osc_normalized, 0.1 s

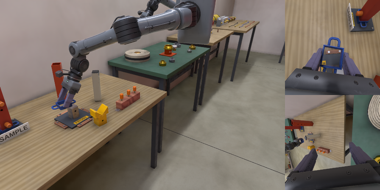R 421 -228 373, 31 53 -79, -10 -81 -58, 94. L 563 572 137, 28 46 -84, 86 -51 0, 59. Base. Camera -74 1306 629, 26 -85 -45, -95 -30 1

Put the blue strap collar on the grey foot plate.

[-0.001, 0.002, 0.051, 0.000, 0.000, 0.000, -1.00, 0.000, 0.000, 0.000, 0.000, 0.000, 0.000, -0.04, 0.000, 0.000, 0.000]
